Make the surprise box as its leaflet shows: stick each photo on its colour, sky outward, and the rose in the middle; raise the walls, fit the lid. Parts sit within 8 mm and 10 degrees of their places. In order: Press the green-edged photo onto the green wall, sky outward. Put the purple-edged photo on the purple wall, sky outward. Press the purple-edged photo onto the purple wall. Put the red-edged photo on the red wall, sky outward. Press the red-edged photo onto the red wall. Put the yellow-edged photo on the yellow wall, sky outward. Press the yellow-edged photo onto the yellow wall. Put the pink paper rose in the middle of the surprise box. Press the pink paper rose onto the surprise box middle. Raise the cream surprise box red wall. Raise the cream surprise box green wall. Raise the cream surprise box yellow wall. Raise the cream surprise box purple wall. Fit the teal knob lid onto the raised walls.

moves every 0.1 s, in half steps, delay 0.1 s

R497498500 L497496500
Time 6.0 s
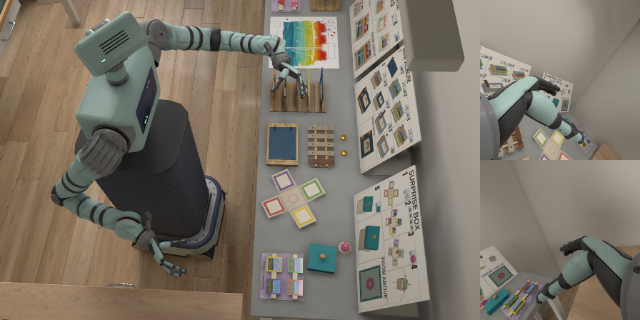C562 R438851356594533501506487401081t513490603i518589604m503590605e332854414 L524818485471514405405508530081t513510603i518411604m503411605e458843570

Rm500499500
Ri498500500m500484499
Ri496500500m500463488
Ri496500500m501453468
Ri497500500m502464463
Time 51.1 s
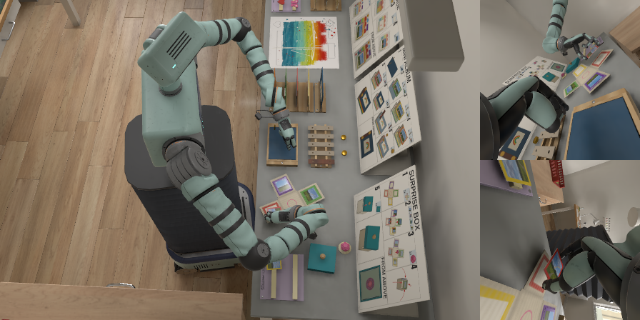C562 R511891406480584550403488480034t513507605i513570605m505537561e493819347 L527884468517591463462541583000t517463568i515463603m505463562e482825565

R498522524498468501500
R497522511500486500500
R497514502
R498506501
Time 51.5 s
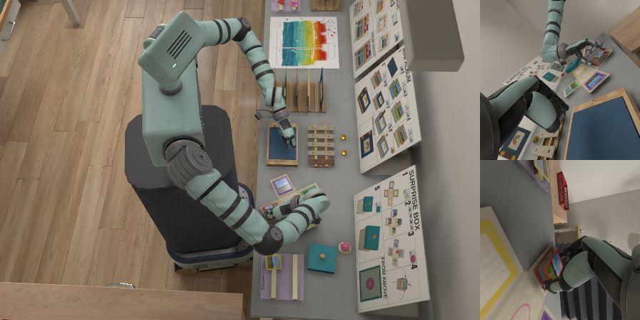C562 R510896410468584545410488459034t513507605i513570605m505537561e502822358 L527884469517591463462541583000t517463568i515463603m505463562e482825565

R498500501
hold
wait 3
Rt500499500i500501500
Rt500498500i500502500
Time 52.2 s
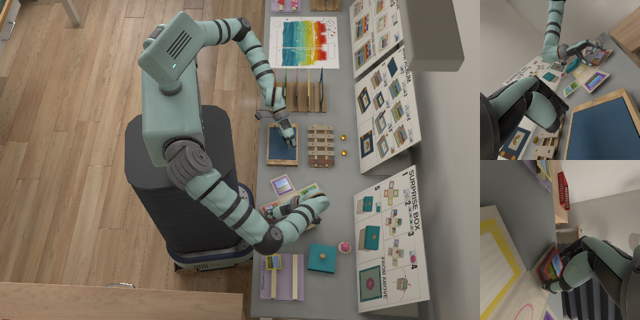C562 R510896410469584545409488459034t513507605i513570605m505537561e502822358 L527884468517591463462541583000t517463568i515463603m505463562e482825565

Rt500497500i500503500
Ri500503500
Rm500500501
hold
Ri500501500
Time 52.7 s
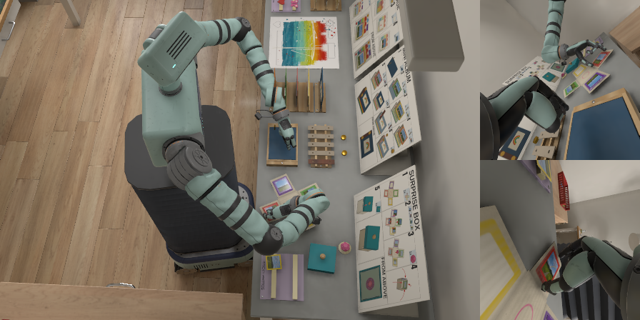C562 R510896410469584545409488459038t512504605i512574605m505537561e502822358 L527884468517591463462541583000t517463568i515463603m505463562e482825565

R497490499m500500501
R498482497
R496470481499504498500
R495462459501510497500 L496498497
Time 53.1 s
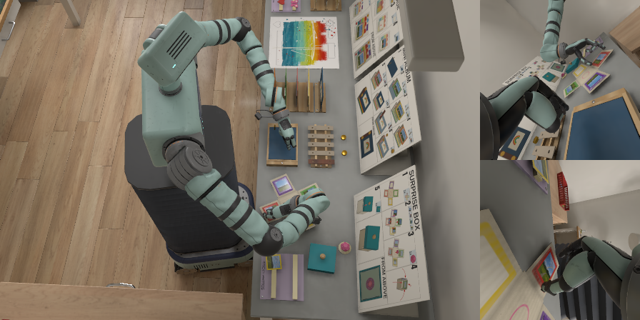C562 R510894409469584545409488460039t513504604i512574605m505537562e502821357 L527884468517591463462541583000t517463568i515463603m505463562e482825565

R493462426502516495500 L493500483
R492470399503522494500 L488502466
R491482386503524494500 L477506435500502500500
R490494384502524492500 L469510407
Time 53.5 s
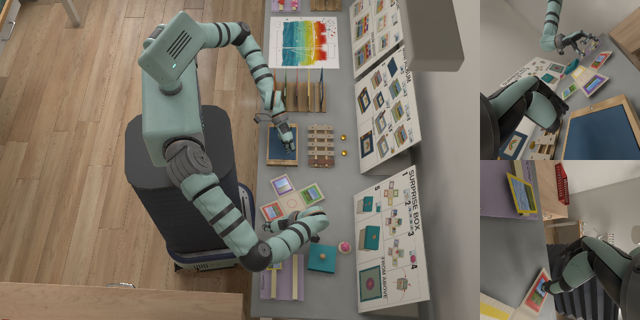C562 R509887392480585549404493473039t513504604i512574605m505537562e494813344 L525885463517591463462541583000t517463568i515463603m505463562e482829563

R490506384501524493500e444476458 L466512393499502498500
R492514392501524493500 L464512390499502498500
R494514419502518495500 L463512388500504500500
R494508448500512496500 L463510388
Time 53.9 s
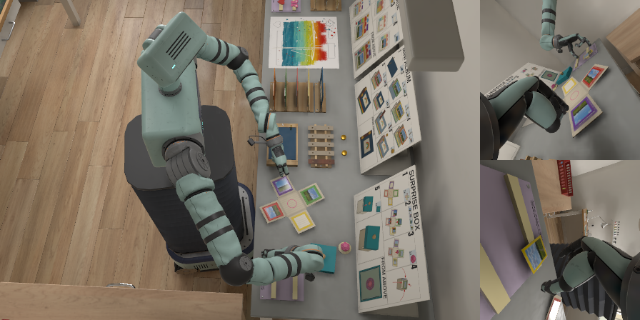C562 R508890366494584554400499491039t513504604i512574605m505537562e480806333 L517889436515591462465541584000t517463568i515463603m505463562e479846540

R496502477 L465510391499502498500
R497498495 L465512400499502498500
L474508425
L483506452
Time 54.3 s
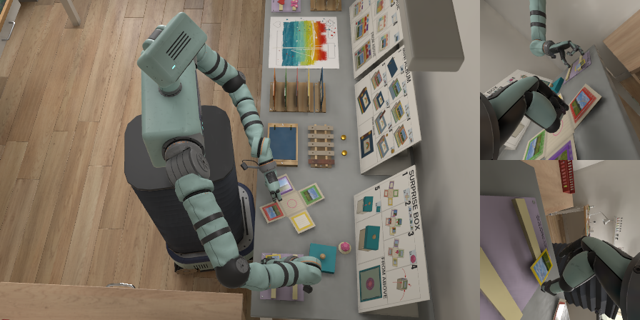C562 R508890362497585553400500494039t513504604i512574605m505537562e479805332 L511891416515591462466541585000t517463568i515463603m505463562e476851524

L489502476
hold
hold
hold
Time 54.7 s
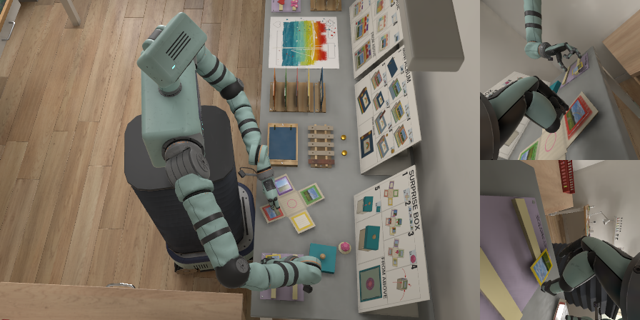C562 R508890362497585553400500494039t513504604i512574605m505537562e479805332 L510892411515591462466541585000t517463568i515463603m505463562e474853518

hold
hold
R498502501 L498502501
R498506501 L498508501
R498512501499500503500 L497516502
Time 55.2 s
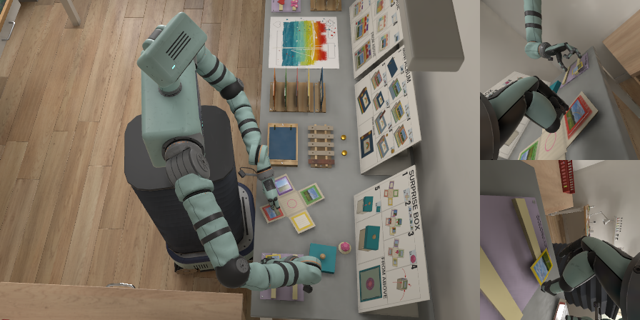C562 R508891362497585553400500494039t513504604i512574605m505537562e479805333 L510893411515591462466541585000t517463568i515463603m505463562e474853517

R498518501 L497522502
R497518504 L498520501
R497514502 L498514501
R498508501 L497508504
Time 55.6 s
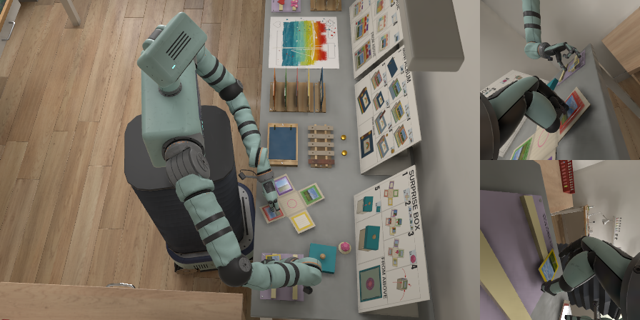C562 R508895362495585553400498494039t513504604i512574605m505537562e480809334 L510897411515591462466541585000t517463568i515463603m505463562e473853516

R498504501 L497504504
hold
hold
Li500499500
